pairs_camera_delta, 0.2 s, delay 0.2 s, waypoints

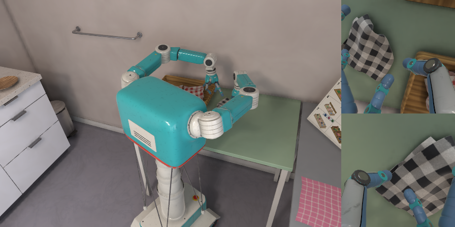R 430 -57 1673, 8 78 63, -65 -43 62, 29, tips 0 -21 123, 97 0 108, 0 21 123, -96 0 108. L 268 -142 1661, 16 82 55, -85 40 -34, 22, tips 0 18 123, 96 0 108, 0 -18 124, -92 0 112. Base. Camera 1095, -9 -78 -62

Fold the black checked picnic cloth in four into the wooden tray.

R: position x=+2 y=+23 z=+19 rotation rx=+2.0 ry=-1.3 rz=+1.2 grip=-1 thumb thumb_x=+0 thumb_y=+0 thumb_z=+0 index index_x=+0 index_y=+0 index_z=+0 middle middle_x=+0 middle_y=+0 middle_z=+0 ring ring_x=+0 ring_y=+0 ring_z=+0 | L: position x=+0 y=+0 z=-1 rotation rx=+0.1 ry=+0.3 rz=+0.1 grip=-1 thumb thumb_x=+0 thumb_y=+1 thumb_z=+0 index index_x=+0 index_y=+0 index_z=+0 middle middle_x=+0 middle_y=+0 middle_z=+0 ring ring_x=-4 ring_y=+0 ring_z=-3 | base forward=-1 left=+0 turn_left=+0.0
